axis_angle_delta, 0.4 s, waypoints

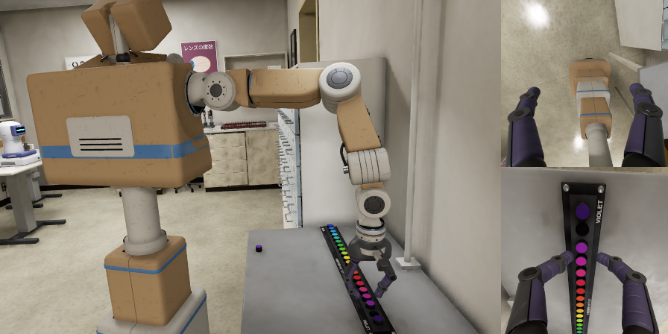R -76 -640 50, 8 2 -100, -26 97 0, 32, tips 0 -24 146, 0 25 147. L 407 48 330, 0 0 -100, 0 -100 0, 126, tips 0 75 146, 0 -74 147. Base. Camera -816 -608 523, 93 29 -22, 29 -96 -6

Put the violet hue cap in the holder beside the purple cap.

right position: 9.7 13.1 1.1; rotation: -0.15 0.99 -0.08 1.8; gripper: 3.2; thumb: 0.0 0.0 0.0; index: 0.0 0.0 0.0
left position: 0.0 0.0 0.0; rotation: -0.04 1.00 0.00 0.1
base: 0.0 0.0 0.0
